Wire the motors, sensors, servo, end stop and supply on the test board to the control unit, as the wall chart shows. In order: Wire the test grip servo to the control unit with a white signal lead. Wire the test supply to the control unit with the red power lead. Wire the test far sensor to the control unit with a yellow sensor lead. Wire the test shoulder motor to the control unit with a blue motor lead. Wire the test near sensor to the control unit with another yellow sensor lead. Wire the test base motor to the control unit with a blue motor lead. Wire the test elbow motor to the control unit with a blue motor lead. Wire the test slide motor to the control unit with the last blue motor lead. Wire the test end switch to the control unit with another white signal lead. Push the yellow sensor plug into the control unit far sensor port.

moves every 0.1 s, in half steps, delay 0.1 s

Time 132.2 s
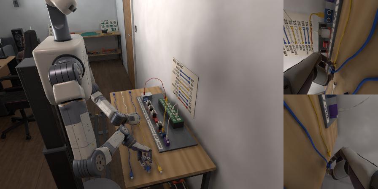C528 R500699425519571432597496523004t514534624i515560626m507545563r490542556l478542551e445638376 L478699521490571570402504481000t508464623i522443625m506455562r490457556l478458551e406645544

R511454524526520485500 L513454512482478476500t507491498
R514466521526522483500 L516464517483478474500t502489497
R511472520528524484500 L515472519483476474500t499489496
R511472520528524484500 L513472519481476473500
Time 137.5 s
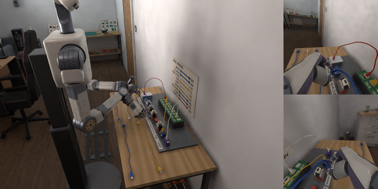C528 R505674504569570516522500402004t514533625i516560626m507545563r490543556l478542551e418648455 L488674583569571515522500402004t508468624i517442625m506455562r490457556l478458551e384646581

hold
R518500502 L508502496
R537500507 L518506495
R563506511 L530510492
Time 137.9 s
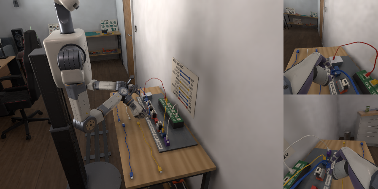C528 R506674504569570516522500402004t514533625i516560626m507545563r490543556l478542551e418648456 L488674583569571516522500402004t508468624i517442625m506455562r490457556l478458551e384647581

R574518512 L536512490
R556526509 L530510491
R528526504t502515495i502486495 L521506494
R508516500t503518494i503484494 L507502498
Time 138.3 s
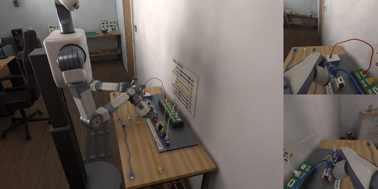C528 R518677506569570515522500402004t514533625i516560626m507545563r490543556l478542551e426647461 L495676581569571516522500402004t508468624i517442625m506455562r490457556l478458551e390647578

Rt502513496i502489496
hold
Rt502512496
hold
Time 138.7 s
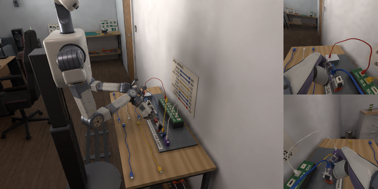C528 R519679507569570516522500402004t514533624i516560626m507545563r490543556l478542551e427647461 L495676581569571516522500402004t508468624i517442625m506455562r490457556l478458551e391647578

hold
hold
R507504504502504501500
R515510507505508504500e518496516
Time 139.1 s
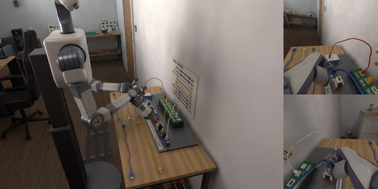C528 R519679507569570516522500402004t514533624i516560626m507545563r490543556l478542551e427647461 L496676581569571515522500402004t508468624i517442625m506455562r490457556l478458551e391647578

R517512507505508504500
R511514504504506501500
R506512502 L501500498
R502508501
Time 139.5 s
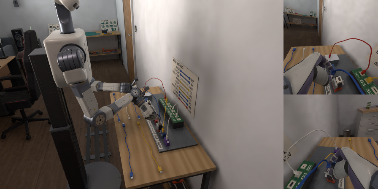C528 R522681508569571514517503402004t514533624i516560626m507545563r490543556l478542551e430647464 L496676581569571515522500402004t508468624i517442625m506455562r490457556l478458551e391647578

R500508500
R500508500
R500508500
R500508500
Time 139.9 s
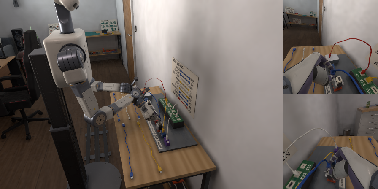C528 R522683508569571514517503401004t514533624i516560626m507545563r490543556l478542551e430647465 L496676581569571515522500402004t508468624i517442625m506455562r490457556l478458551e391647578

hold
Rt502513496i501487496
Rt502516495i502485495
R500504500t503518494i503483494
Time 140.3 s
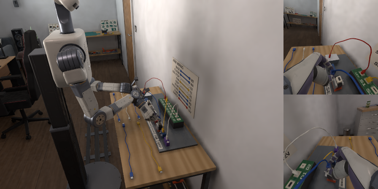C528 R522683508569571514517503401004t514533624i516560625m507545563r490543556l478542551e430647465 L496676581569571515522500402004t508468624i517442625m506455562r490457556l478458551e391647578

Rt503520493i504480492
R498506499t504528488i505472487
R498510499t504530487i505470486
R500516500t504531486i504470485
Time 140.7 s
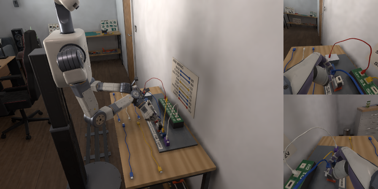C528 R522683508569571514517503401003t515534624i517560626m507545563r490543556l478542551e430647465 L496676581569571515522500402004t508468624i517442625m506455562r490457556l478458551e391647578

R500518500
R500520500499500502500
R498520499
R498520499
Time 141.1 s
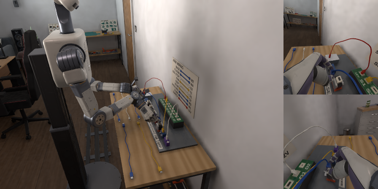C528 R522685508570570514517503401003t515535624i516560625m507545563r490543556l478542551e430647465 L495676581569571515522500402004t508468624i517442625m506455562r490457556l478458551e391647578

R498518499
R498518499 L502500501
hold
hold
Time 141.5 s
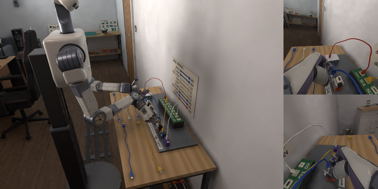C528 R522686508570570514517503401003t516534624i517560625m507545563r490543556l478542551e430647465 L495676581569571515522500402004t508468624i517442625m506455562r490457556l478458551e391647578

hold
R500506500
R502496501
R502494501
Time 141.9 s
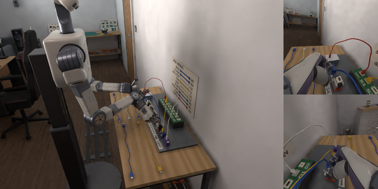C528 R522686508569571514517503401003t516534624i517560625m507545563r490543556l478542551e430647465 L495676581569571515522500402004t508468624i517442625m506455562r490457556l478458551e391647578

hold
Rt503523491i504477490
Rt502515495i502485494m500500499
Rt502516495i503484494
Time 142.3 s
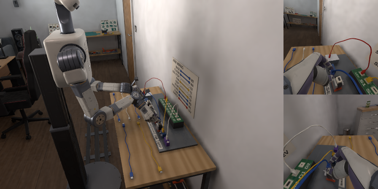C528 R522685508569571514517503401003t514534624i515560625m507545563r490543556l478542551e430647465 L496676581569571515522500402004t508468624i517442625m506455562r490457556l478458551e391647578

Rt501508498i501492498
Rt500501500i500499500m500500501
Rt500499500i499502500m500500501
Rt501497500i500503500
Rt501494499i500505499m500500502r500499502l500499501
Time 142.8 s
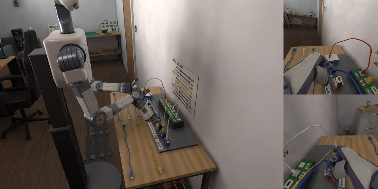C528 R522685508569571514517503401006t513532625i515562626m507545563r490543556l478542551e430647465 L496676581569571515522500402004t508468624i517442625m506455562r490457556l478458551e391647578

Rm500497504r500498506l501497503
Rt501497500i500502500m500500505r500499504l501498505
Rt501500500m500500504l500499503
R494498498m499502505r500499505l500500502
